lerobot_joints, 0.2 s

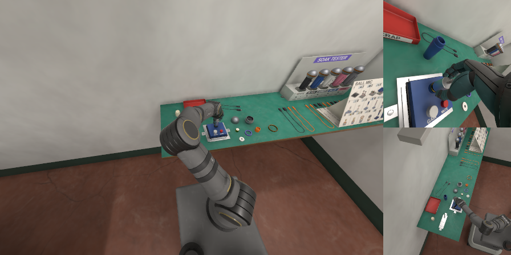R joints -50 50 -70 110 43 27 17, 514 -112 869, -1 1 -100, 61 -79 -2, 35, tips 12 15 105, 20 63 105, 6 63 105. Torso joints 503. Base. Camera 14 145 1470, 62 -12 -78, -18 -98 0
{"j1.pos": -50.2, "j2.pos": 49.7, "j3.pos": -70.4, "j4.pos": 110.3, "j5.pos": 43.4, "j6.pos": 27.0, "j7.pos": 16.6, "grip.pos": 44, "thumb_x.pos": 12.4, "thumb_y.pos": 15.4, "thumb_z.pos": 104.5, "index_x.pos": 20.0, "index_y.pos": 62.7, "index_z.pos": 105.4, "middle_x.pos": 5.5, "middle_y.pos": 63.5, "middle_z.pos": 105.3, "t1.pos": 503.3, "forward.pos": 0.0, "left.pos": 0.0, "turn_left.pos": 0.0}

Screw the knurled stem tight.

{"j1.pos": -38.8, "j2.pos": 33.9, "j3.pos": -56.5, "j4.pos": 114.6, "j5.pos": 42.7, "j6.pos": 14.6, "j7.pos": -8.2, "grip.pos": 44, "thumb_x.pos": 12.6, "thumb_y.pos": 14.8, "thumb_z.pos": 104.5, "index_x.pos": 20.0, "index_y.pos": 62.8, "index_z.pos": 105.3, "middle_x.pos": 5.5, "middle_y.pos": 63.6, "middle_z.pos": 105.3, "t1.pos": 503.2, "forward.pos": 0.0, "left.pos": 0.0, "turn_left.pos": 0.0}
